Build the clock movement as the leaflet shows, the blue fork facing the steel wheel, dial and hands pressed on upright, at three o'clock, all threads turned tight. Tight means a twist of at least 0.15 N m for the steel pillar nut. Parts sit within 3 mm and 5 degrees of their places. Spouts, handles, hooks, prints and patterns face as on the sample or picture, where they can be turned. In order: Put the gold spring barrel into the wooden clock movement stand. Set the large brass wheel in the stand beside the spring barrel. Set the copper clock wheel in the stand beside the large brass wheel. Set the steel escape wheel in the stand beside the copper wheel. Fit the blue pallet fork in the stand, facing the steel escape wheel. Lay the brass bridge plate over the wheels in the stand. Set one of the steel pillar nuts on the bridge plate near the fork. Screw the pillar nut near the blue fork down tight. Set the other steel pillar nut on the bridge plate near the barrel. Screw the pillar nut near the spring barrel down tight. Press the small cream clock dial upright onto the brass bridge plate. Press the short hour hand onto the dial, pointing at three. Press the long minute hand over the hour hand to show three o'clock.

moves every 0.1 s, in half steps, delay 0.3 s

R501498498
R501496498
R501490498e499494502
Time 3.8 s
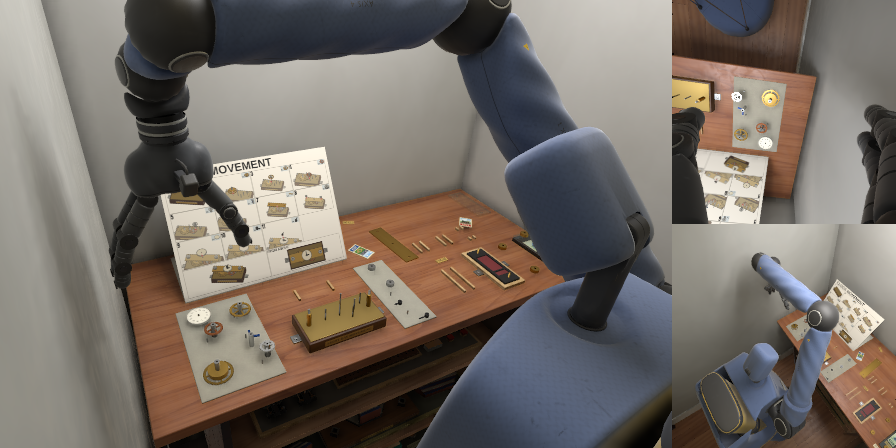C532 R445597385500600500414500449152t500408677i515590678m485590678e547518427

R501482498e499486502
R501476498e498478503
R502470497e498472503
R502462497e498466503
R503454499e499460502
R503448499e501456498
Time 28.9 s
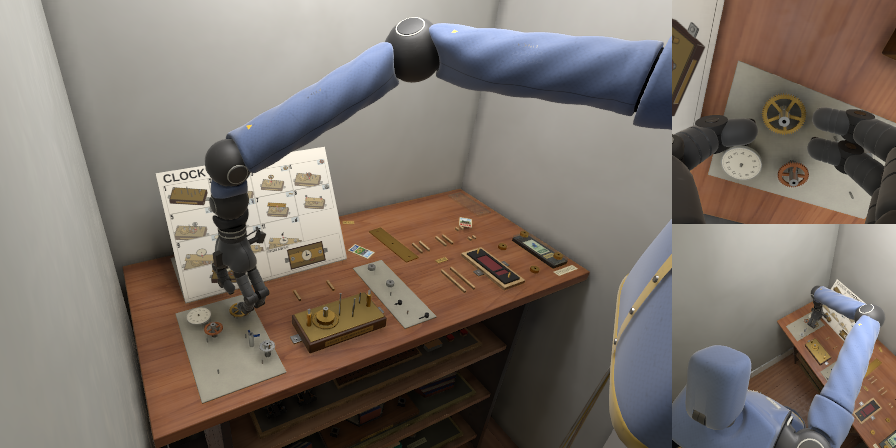C532 R447678451500600500569500428047t500465658i515534661m485533660e540541480

R499530498t500499500
R501524497t500500499
R503514496t500501500
R503504496t500500501
Rt500500501
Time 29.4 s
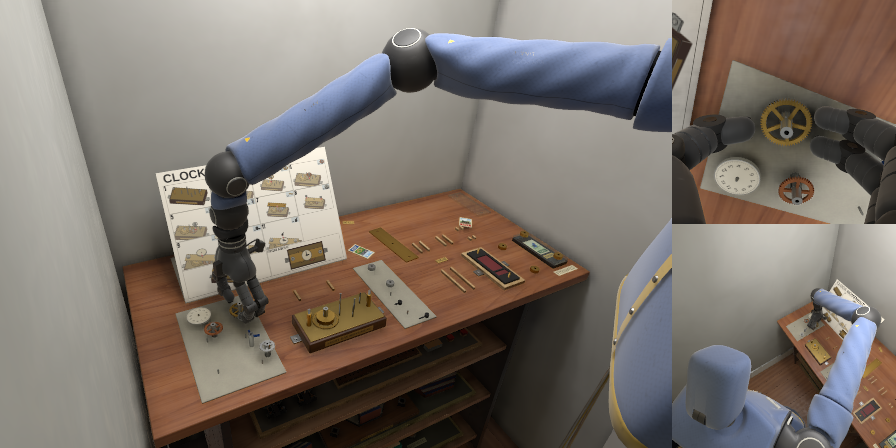C532 R447685451500600500569500428052t500462662i515537663m485536664e539546478

hold
hold
Rt500505496i500495496m500495496
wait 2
Ri500495499m500495499
Ri500495500m500495500
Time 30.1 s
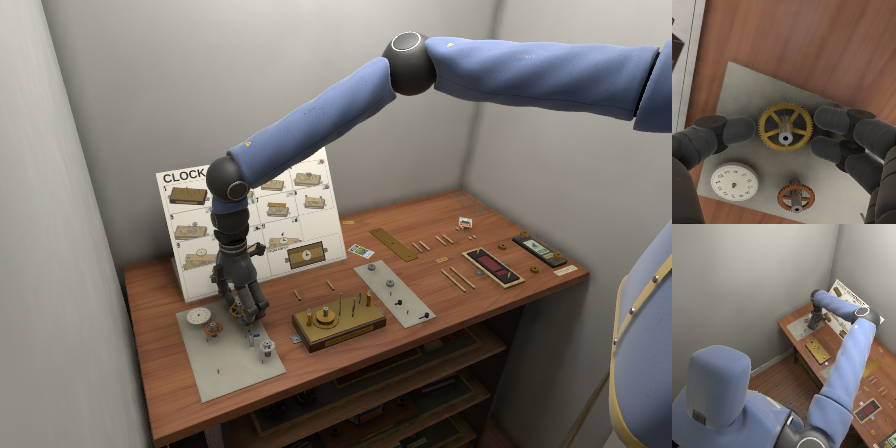C532 R447687451500600500569500428050t500463661i515535663m485535663e539547478

Rt500501500m500495500
Rt500497501i500501500m500499500
Rt500505499i500499499
Rm500499499
Rt500506499
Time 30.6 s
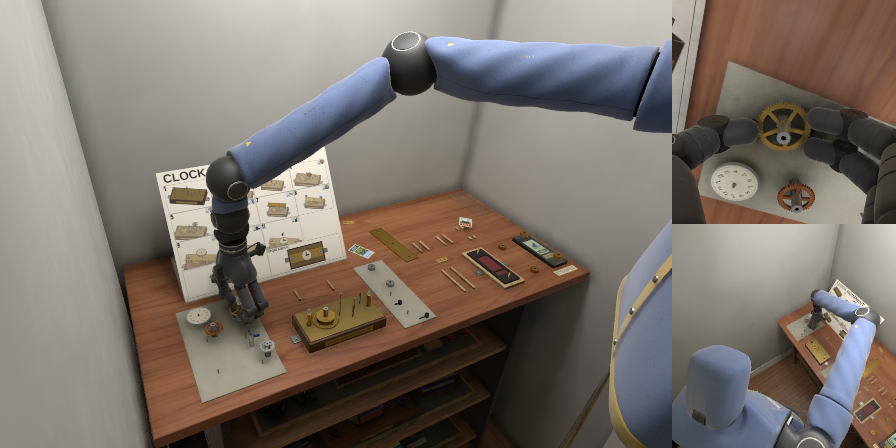C532 R447687451500600500569500428040t500466658i515529660m485528660e539547478

Ri500498500
hold
Ri500497499
Ri500497499
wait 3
R501494497
R501484497
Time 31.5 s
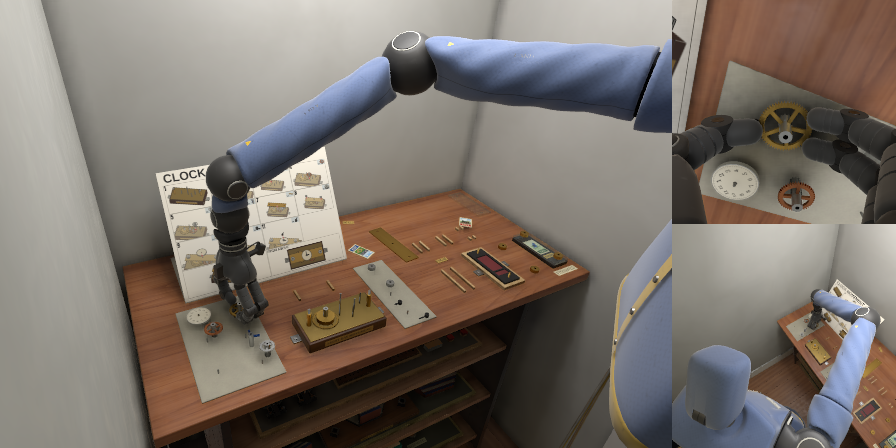C532 R447686451500600500569500428037t500469658i515529659m485528659e539547478

R504474498
R508468498
R527464495500504500500
R553462490500508500500
R582458488499510498500
R605454485499514498500e556466567
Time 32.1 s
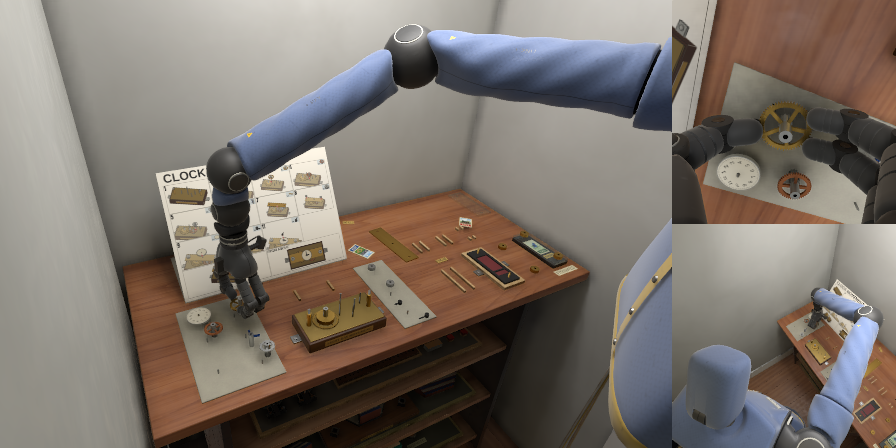C532 R448681451499600500569501428037t500469659i515529659m485528659e540544480

R619452485499516498500e564464570
R620452484499516498500e568472568
R620454484498516496500e567478562
R619454482500516496500e563476555
R613456483500516496500e559478548
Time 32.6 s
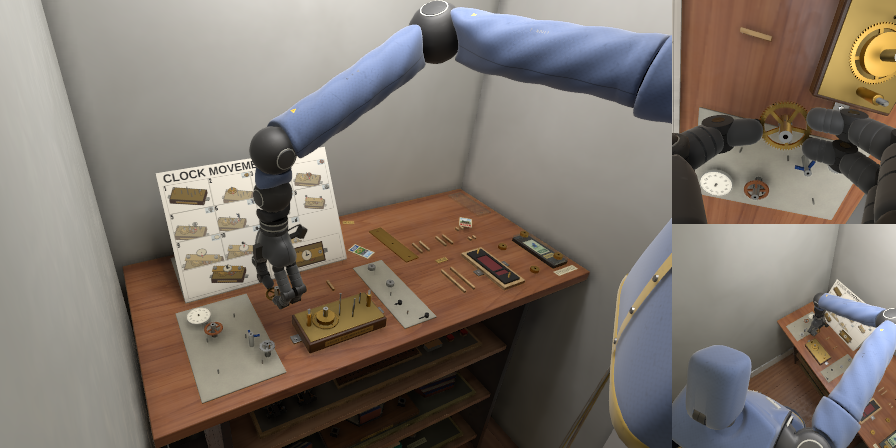C532 R473670448499600500560501420037t500469659i515529659m485528659e553535496

R603464484499514498500e556486541
R578476488499512498500e544492531
R550488492
R524500494
R507506496
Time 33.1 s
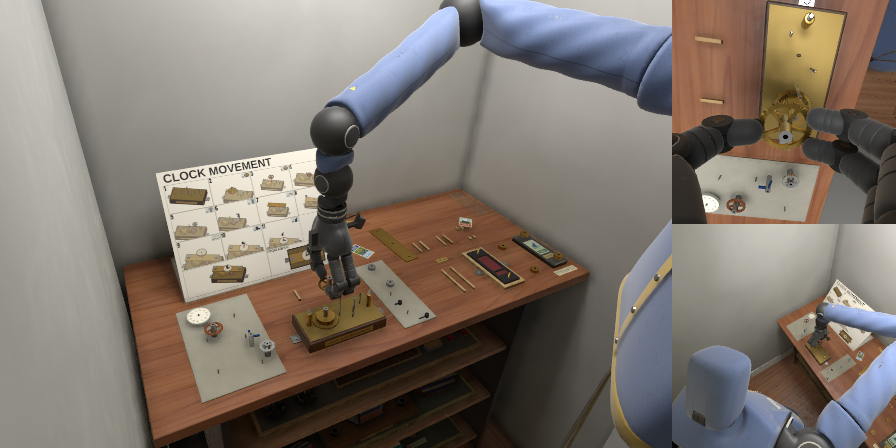C532 R502660445498600500549501413037t500469659i515529659m485528659e571528511

R503508496
R501502497499502498500
hold
R501496497
hold
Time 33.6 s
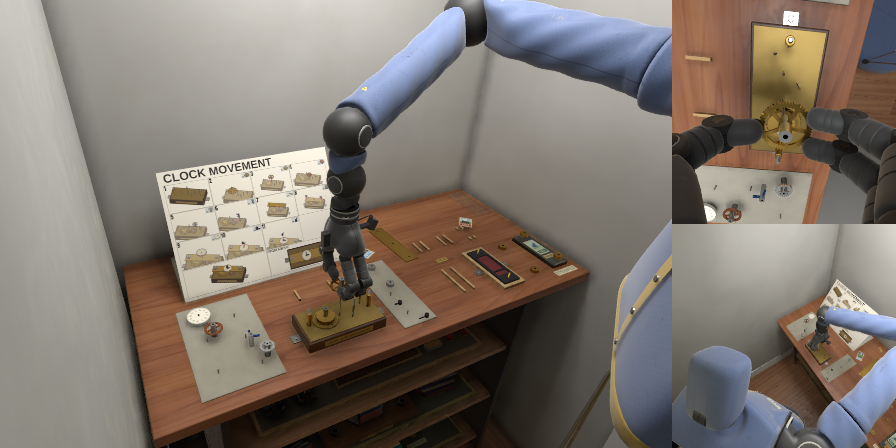C532 R506661444500600500547500412037t500469659i515529659m485528659e574528513

R499500498
R497506499503500501500
R497510499
R499510498
R502506499
hold
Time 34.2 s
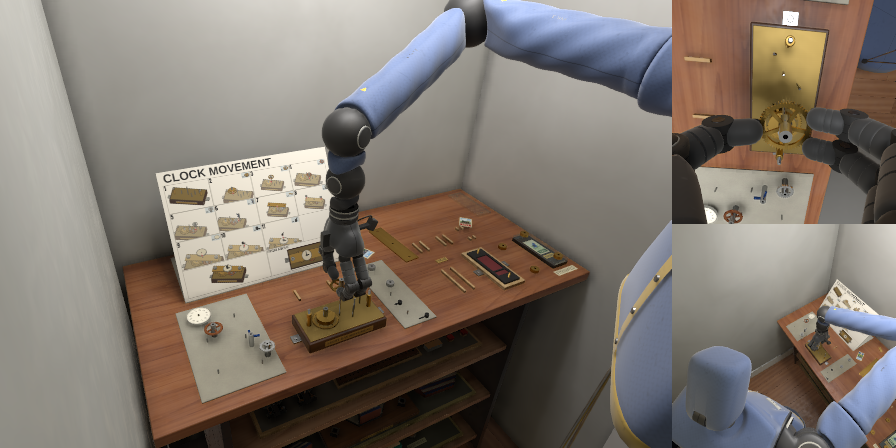C532 R506661445500600500546500411037t500469659i515529659m485528659e574529513

hold
hold
R500512496
R500528496
R501540497
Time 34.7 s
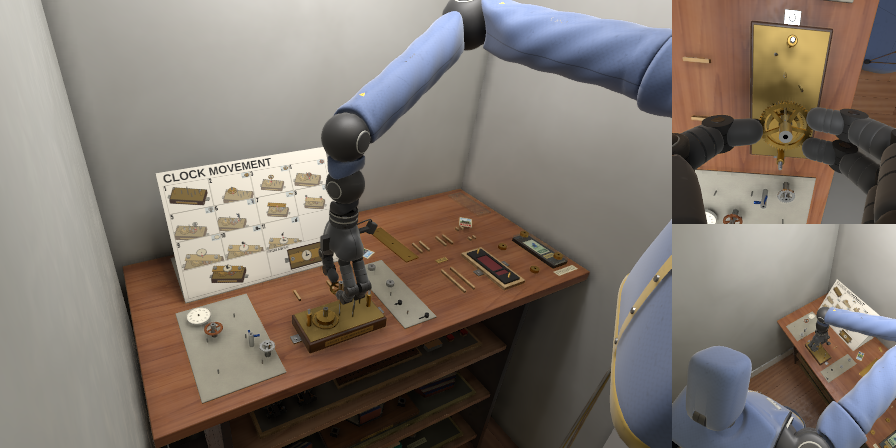C532 R506663445500600500546500411037t500469659i515529659m485528659e574530513

R501542497
R501544497e493530499
R501544497e494528497
R501532497
R501520497
